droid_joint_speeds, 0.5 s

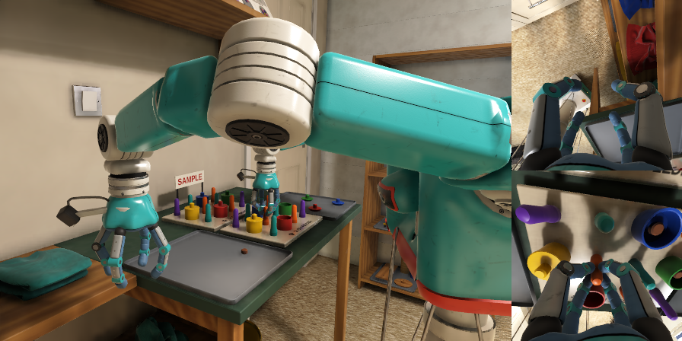R joints 74 70 -73 105 -90 82 18, 458 -313 60, -1 -1 -100, -83 -55 2, 11, tips 0 -13 122, 12 0 123, 0 12 123, -12 0 123. L joints 101 49 -100 71 -69 76 45, 575 244 112, 0 0 -100, 99 13 0, 60, tips 0 37 123, 37 0 123, 0 -37 123, -37 0 123. Torso joints 377. Base. Camera 274 709 363, 21 -96 -16, -98 -21 1

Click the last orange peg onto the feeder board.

[0.06, 0.03, 0.04, 0.01, 0.07, 0.08, 0.00, 0.75, 0.000, -0.020, 0.003, 0.022, 0.000, 0.000, 0.000, 0.023, 0.000, -0.024, 0.000, 0.000, 0.00, 0.00, 0.00, 0.00, 0.00, 0.00, 0.00, 0.52, 0.000, 0.000, 0.000, 0.000, 0.000, 0.000, 0.000, 0.000, 0.000, 0.000, 0.000, 0.000, 0.000, 0.000, 0.000, 0.000]
